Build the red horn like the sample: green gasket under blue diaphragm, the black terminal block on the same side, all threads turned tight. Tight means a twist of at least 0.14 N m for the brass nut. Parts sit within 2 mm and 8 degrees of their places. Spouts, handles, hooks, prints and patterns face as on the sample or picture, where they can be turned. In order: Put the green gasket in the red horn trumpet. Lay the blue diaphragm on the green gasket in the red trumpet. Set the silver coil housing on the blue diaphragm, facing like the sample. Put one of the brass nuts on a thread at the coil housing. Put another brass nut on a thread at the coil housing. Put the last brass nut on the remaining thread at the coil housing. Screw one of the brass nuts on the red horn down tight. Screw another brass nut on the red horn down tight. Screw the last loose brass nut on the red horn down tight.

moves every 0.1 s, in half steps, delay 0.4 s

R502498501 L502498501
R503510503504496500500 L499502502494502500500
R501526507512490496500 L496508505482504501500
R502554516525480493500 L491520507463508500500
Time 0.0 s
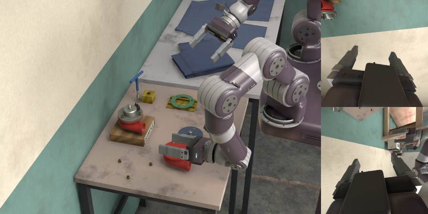C537 R533725620432550447567514427094e607636641 L501763548408507539461470413094e537694513

R502580527539470488460 L485532511446512500500
R502604542551460486460 L480542511429516499500
R504618555557452486460 L477546508418520499500
R505622569558446489478 L479544504413524497500
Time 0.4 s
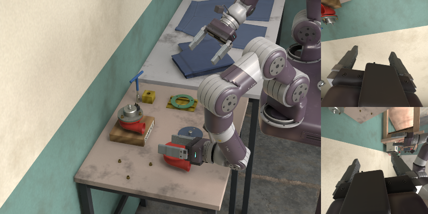C537 R533728621435554447571517431094e605637642 L500764548409510540459463417094e536693513

R503618579559444492500 L480540501410528498500
R498612585561444494500 L484534498413530497500
R494608590560442496500 L484530496415534498500
R488604594558440500500 L488524497415538496500
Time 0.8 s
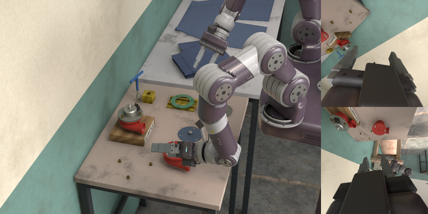C537 R533751630457578454589529465032e591643647 L495773550414531540451427452094e534689519

R480598598558436502500 L490520498417542492500
R470596596557434504500 L494512500420544489500
R461592592555432507500 L497504503425546489500
R458582578552434510500 L503498508430550487500
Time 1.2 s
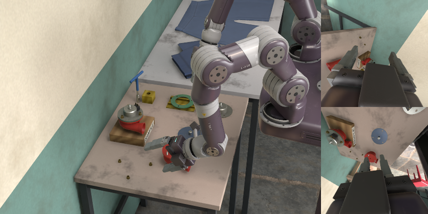C537 R532775648476594476594529518032e575655652 L491781549423555531446417515094e533681529

R459570563545438512500 L509492515435552485500
R465552544535452510500 L517486522443554481500
R475534529525466508500 L522482531448556479500
R486518514515480506500 L524482536457556478500
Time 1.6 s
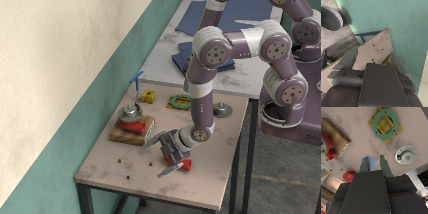C537 R525795667478597502572515568032e564672657 L489783550435574517457445572094e534672539

L526480536467550480500
R500498500 L524482531476540484500
L518486525486528488500
L511492515494518493500
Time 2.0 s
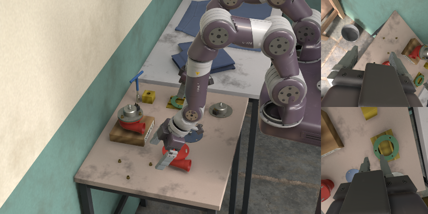C537 R518805675470594515546501589032e562687657 L492781555451587507486484598094e538664549

L506496507499508497500
hold
hold
hold
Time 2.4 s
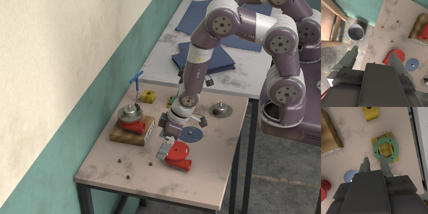C537 R517806675468594516544500590032e563688657 L497778561462593505512500599094e542659555

hold
hold
R504498500 L503498499
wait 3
R499510504
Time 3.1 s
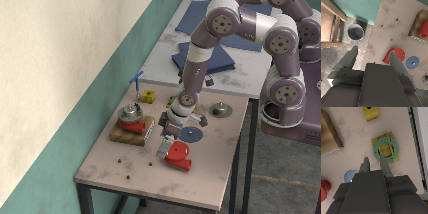C537 R517806675468594516545500589032e563688657 L497778561463593505514500599094e542659555

R495524507
R489540511
R487548512
R484552513
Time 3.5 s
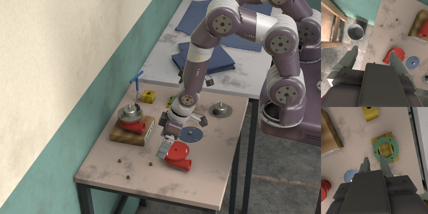C537 R518806675468594516545500589032e563688657 L497777561463593505513500599094e542659555

R485548511
R490534509
R494518504
R497506501
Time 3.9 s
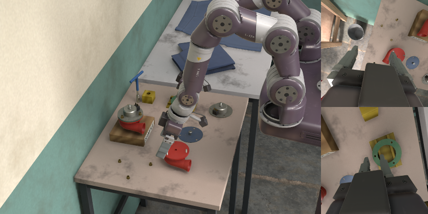C537 R515815678469594515545500589032e561696659 L497777561463593505513500599094e542659555

hold
hold
R502500501500500500481
hold
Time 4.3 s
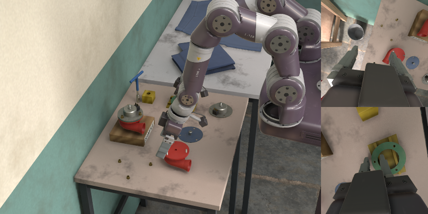C537 R513822679469594515545500589032e559704660 L497777561463593505513500599094e543659555

hold
R500500500
hold
hold
